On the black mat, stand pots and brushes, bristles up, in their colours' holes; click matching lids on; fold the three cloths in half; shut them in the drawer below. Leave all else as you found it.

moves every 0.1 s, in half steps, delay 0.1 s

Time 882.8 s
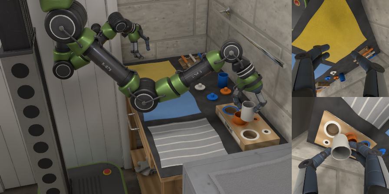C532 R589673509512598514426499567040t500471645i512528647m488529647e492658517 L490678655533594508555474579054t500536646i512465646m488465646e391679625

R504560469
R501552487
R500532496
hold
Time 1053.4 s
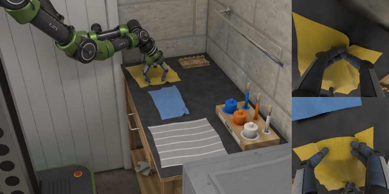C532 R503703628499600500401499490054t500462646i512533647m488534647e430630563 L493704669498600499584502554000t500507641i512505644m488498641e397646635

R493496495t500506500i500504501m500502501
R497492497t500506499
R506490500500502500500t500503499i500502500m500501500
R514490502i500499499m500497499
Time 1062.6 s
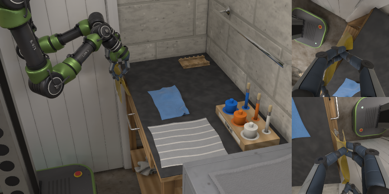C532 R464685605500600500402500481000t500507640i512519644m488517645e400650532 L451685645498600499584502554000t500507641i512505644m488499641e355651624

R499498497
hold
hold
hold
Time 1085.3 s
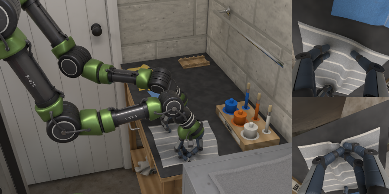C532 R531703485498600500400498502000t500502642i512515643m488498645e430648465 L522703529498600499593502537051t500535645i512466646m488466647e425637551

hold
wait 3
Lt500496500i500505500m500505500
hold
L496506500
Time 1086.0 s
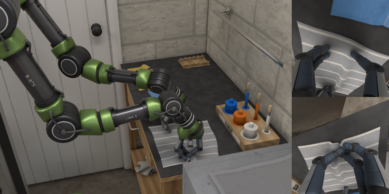C532 R531703485498600500400498502000t500502642i512515643m488498645e430647465 L522703529498600499593502537050t500534645i512467646m488466647e426637551

Lt500496500i500505500m500505500
Lt500495500i500505500m500505500
Li500505500m500505500
L496504500t500501500i500505500m500501500
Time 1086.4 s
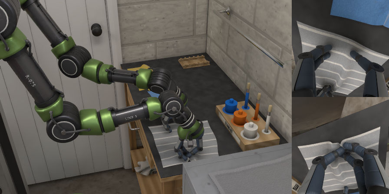C532 R531703485498600500400498502000t500502641i512515643m488498645e430647465 L522703529498600499593502537046t500533645i512473647m488468647e426637551

L496506500t500501500i500505500
Li500505500
Li500505500
Li500505500
Li500506500
L497504501t500499500i500502499m500501499
Lt500488498i500510497m500510498
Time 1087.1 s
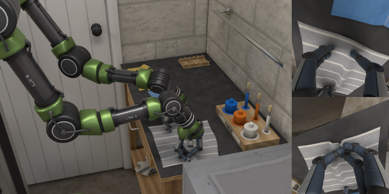C532 R531703485498600500400498502000t500502642i512515643m488498645e430647465 L522703529498600499593502537044t500534645i512477647m488468647e426637551

Lt500477493i500518493m500518495
Lt500470490i500521492m500522494
L496502500t500475490i500518493m500519494
Lt500485494i500514496m500514496
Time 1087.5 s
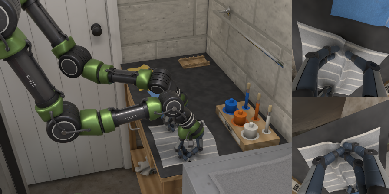C532 R531703485498600500400498502000t500502641i512515643m488498645e430648465 L522704529497600499593503537002t500510638i512495641m488487642e426638551

L497502501t500490497i500512497m500510498
L497504501t500489497i500514496m500509498
L497506501t500487495i500515494m500509497
L497508501i500516493m500510496
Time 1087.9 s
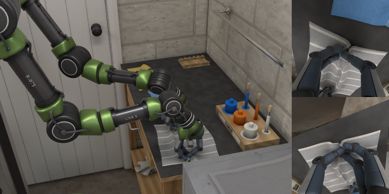C532 R531703485498600500400498502000t500502641i512515643m488498645e430648465 L522704529498600499593503537000t500509639i512496643m488492642e425637551

Lt500486494m500511496
L497506501
Lt500485493i500517493
Lm500512495
L497506501
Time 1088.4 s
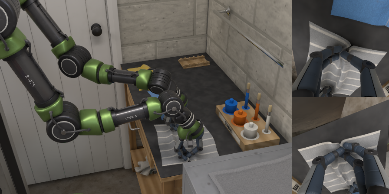C532 R531703485498600500400498502000t500502641i512515643m488497645e430647465 L522704529497600500593502537000t500509640i512496644m488493643e426637551

L497504501i500518492
Lt500484492
Lm500512494
hold
hold
hold
hold
hold
hold
L497504501
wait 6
L497506501
hold
hold
L497504501
hold
hold
hold
hold
hold
R497488501 L497494501500504500500
R497476501 L496482500501508498500
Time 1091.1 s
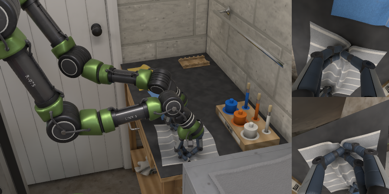C532 R531703485498600500400498502000t500502641i512515643m488498645e430647465 L522704529497600500593503537000t500509641i512496644m488493643e426637551

R495460502 L492464499499512497500t500483492i500518491
R491450501 L486452498499512497500m500511495
R489460500 L487460499
L491476501500506500500i500519490m500512495
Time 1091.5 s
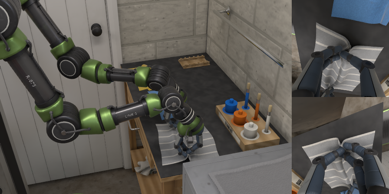C532 R530697485498600500400498502000t500502641i512515643m488498645e430648465 L521698529499600500595501531000t500508641i512496645m488494643e422639552

L496492500t500483492
hold
Lt500483491i500520490
Lt500483491m500513494
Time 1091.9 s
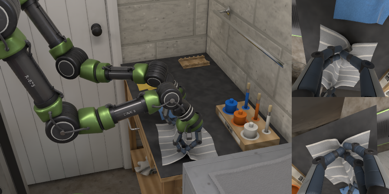C532 R530696484498600500400498502000t500502641i512515643m488498645e430648465 L520697529498600500596502530000t500508641i512496645m488494643e422639552

hold
Lt500482491
Li500521489
R497496501 L497498501t500482490m500513493
R494488500 L494490500m500514493
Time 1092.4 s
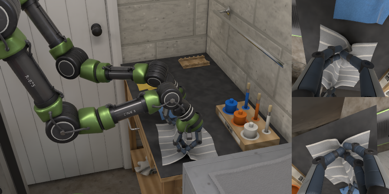C532 R530696484498600500400498502000t500502641i512515643m488498645e430648465 L520697529498600500596502530000t500508642i512497646m488494644e422639552

R490478498 L487478499
R484464497 L480464496
R478454495 L474454495i500521488
R476448494 L472448495
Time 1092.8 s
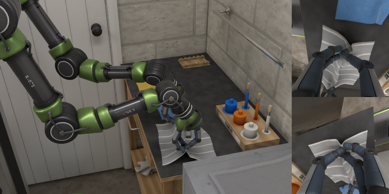C532 R529693484498600500400498502000t500502641i512515643m488498645e429648465 L519694529498600500596502530000t500508642i512497646m488495644e421640552

R474448494 L472448495
R473448493 L470448494
R470448494500500500500 L470448494
R466450492 L466450492
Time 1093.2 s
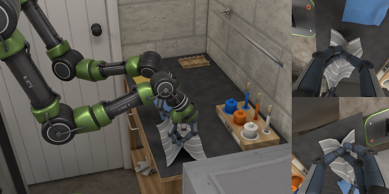C532 R525684483498600500400498502000t500502641i512515643m488498645e426649464 L514685527499600500596501530000t500508642i512497646m488495644e418642552

R462454493 L460454492
R456462490 L456458492
R452466491 L452462491
R450470490 L450468490
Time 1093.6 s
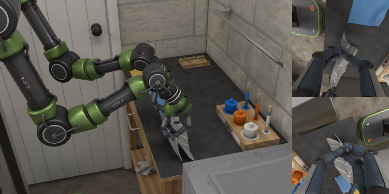C532 R518676481498600500400498502000t500502641i512515643m488498645e421650463 L507676526499600499596501530000t500508642i512497646m488495644e413644552

R450472490 L446472488
R448474489 L446474488
R446480490 L444478489
R444486489 L443484487
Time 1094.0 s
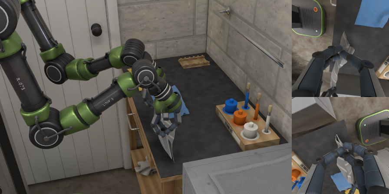C532 R509671479498600500400498502000t500502641i512515643m488498645e415651462 L499672524499600500596501530000t500508642i512497646m488495644e408646553

R442494488 L442492488
R442502488 L440500488
R444508489 L442508488
R446518488 L445516487
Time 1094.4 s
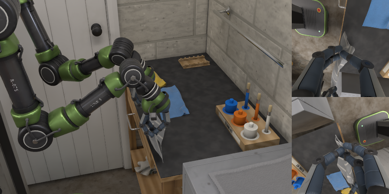C532 R501670477498600500400498502000t500502641i512515643m488498645e408651460 L490670522499600500596501530000t500508642i512497646m488495644e403647554

R450526490 L448524489
R460538492 L458536491
R472544495 L470544494
R484546497 L482548497
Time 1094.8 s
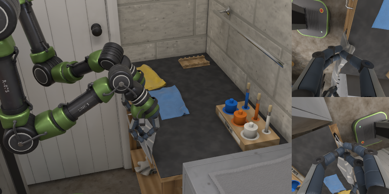C532 R492675475498600500400498502000t500502641i512515643m488498645e397651458 L481675520499600500596502530000t500508642i512497646m488495644e395650557

R492544499 L492546499
R496538500 L496540500
R497528501 L497530501
R497516501 L497516501
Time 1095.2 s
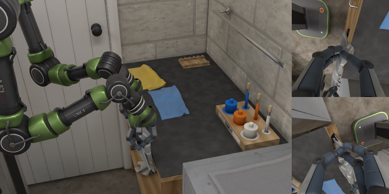C532 R491683475498600500400498502000t500502641i512515643m488498645e394651457 L480683519498600500596502530000t500508642i512497646m488495644e393650558

hold
hold
hold
hold
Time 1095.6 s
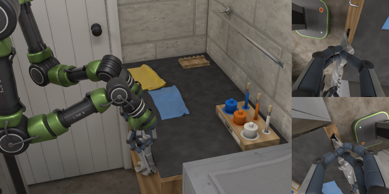C532 R491684475498600500400498502000t500502641i512515643m488498645e393651457 L479684519498600500596502530000t500508642i512497646m488495644e393650558

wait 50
Rt500519488
hold
hold
hold
Ri500489496
hold
hold
hold
hold
hold
hold
Rt500519487
hold
hold
hold
hold
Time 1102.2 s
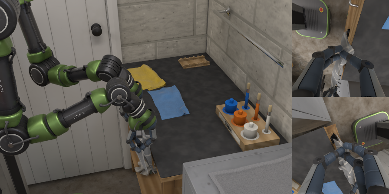C532 R491684475498600500400498502000t500503642i512515644m488498645e393651457 L479684519498600500596502530000t500508642i512497646m488495644e393650558

hold
hold
hold
hold
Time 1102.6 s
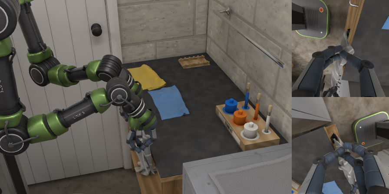C532 R491684475498600500400498502000t500503642i512515644m488498645e393651457 L479684519498600500596502530000t500508642i512497646m488495644e393650558

hold
hold
hold
hold
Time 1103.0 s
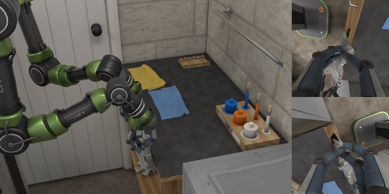C532 R491684475498600500400498502000t500503642i512515644m488498645e393651457 L479684519498600500596502530000t500508642i512497646m488495644e393650558

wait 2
R504504500 L504504502
R513510501 L511510505
R524518504 L522518509
R533522505499500497500 L531522513
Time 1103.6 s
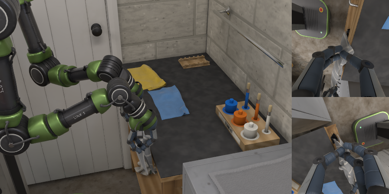C532 R492685475498600500400498502000t500503642i512515644m488498645e394651457 L480685520498600500596502530000t500508642i512497646m488495644e393650558

R538524507 L535526515
R537524509 L537524516
R539522510 L538524514
R538522512 L540520513
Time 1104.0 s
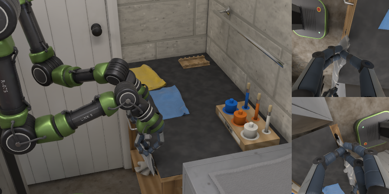C532 R499690476499600500400499502000t500503642i512515644m488498645e400651458 L487690522498600500596502530000t500508642i512497646m488495644e397649557

R541520511 L540520513
R540518513 L540518513
R543514512 L542516513
R543514512 L543514512
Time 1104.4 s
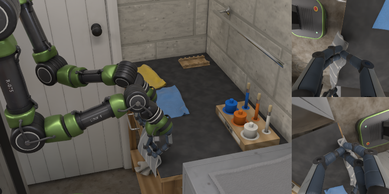C532 R506694478499600500400499502000t500503642i512515644m488498645e407651460 L494694524498600500596502529000t500508641i512497646m488495644e402648556

R543512512 L543512512
R543512512 L543512512
R543512512 L543512512
R545510512 L543512512
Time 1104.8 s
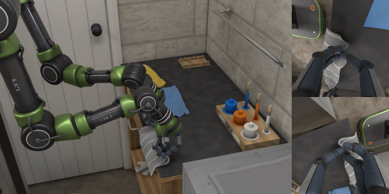C532 R514696480499600499400499502000t500503642i512515644m488498645e414651462 L502696526498600500596502529000t500508641i512497646m488495644e408646555

R545510512 L543510512
R545508512 L543508512
R545506512 L545506512
R544506510 L545506512
